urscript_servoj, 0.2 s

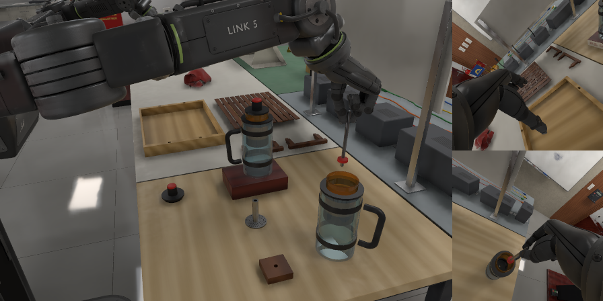R joints 108 41 -104 59 91 -59 32, 699 -314 1094, 2 14 -99, 99 -17 0, 0, tips 12 32 105, 13 48 105, 5 36 60, -8 33 53, -18 33 48. L joints 136 83 -121 121 79 -71 40, 468 347 1082, 0 0 -100, -100 0 0, 81, tips 13 10 103, 18 -89 104, 3 -90 105, -11 -90 102, -24 -88 86. Torso joints 708. Base. Camera 391 -799 1328, 18 87 -47, 97 -23 -5
servoj([1.8868, 0.7233, -1.8222, 1.0381, 1.5957, -1.0260, 0.5597]) # right
rq_move(255) # right
set_thumb([0.012, 0.032, 0.105]) # right
set_index([0.013, 0.048, 0.105]) # right
set_middle([0.005, 0.036, 0.060]) # right
set_ring([-0.008, 0.033, 0.053]) # right
set_little([-0.018, 0.033, 0.048]) # right
servoj([2.3774, 1.4448, -2.1099, 2.1112, 1.3850, -1.2360, 0.6929]) # left
rq_move(0) # left
set_thumb([0.013, 0.010, 0.103]) # left
set_index([0.018, -0.089, 0.104]) # left
set_middle([0.003, -0.090, 0.105]) # left
set_ring([-0.011, -0.090, 0.102]) # left
set_little([-0.024, -0.088, 0.086]) # left
set_torso([0.708])
set_base([0.000, 0.000, 0.0000])

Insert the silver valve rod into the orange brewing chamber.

servoj([1.8542, 0.7175, -1.8152, 1.0239, 1.5965, -0.9948, 0.5422]) # right
set_thumb([0.013, 0.034, 0.105]) # right
set_index([0.014, 0.045, 0.105]) # right
set_middle([0.005, 0.036, 0.061]) # right
set_ring([-0.008, 0.034, 0.054]) # right
set_little([-0.017, 0.033, 0.048]) # right
set_base([0.000, 0.000, 0.0002])
